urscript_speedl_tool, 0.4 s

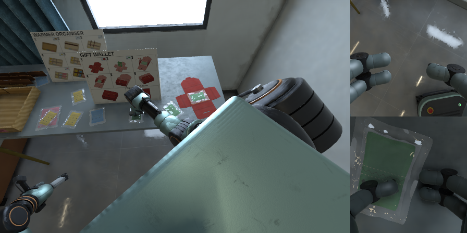R -200 763 465, -7 98 20, 93 -1 38, 24, tips 0 -21 130, 12 20 131, -12 20 131. L -467 614 68, -29 82 49, 86 0 51, 40, tips 0 29 130, 12 -28 131, -12 -28 131. Base. Camera 1548, 0 87 50, 100 0 0

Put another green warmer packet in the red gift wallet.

speedl(in_tool([-0.002, 0.001, 0.012, 0.00, 0.00, 0.00]), a=5) # right
rq_move(206) # right
set_thumb([0.000, 0.000, 0.000]) # right
set_index([0.000, 0.000, 0.000]) # right
set_middle([0.000, 0.000, 0.000]) # right
speedl(in_tool([0.000, 0.000, 0.000, 0.00, 0.00, 0.00]), a=5) # left
rq_move(174) # left
set_thumb([0.000, 0.000, 0.000]) # left
set_index([0.000, 0.000, 0.000]) # left
set_middle([0.000, 0.000, 0.000]) # left
set_base([0.000, 0.000, 0.000])
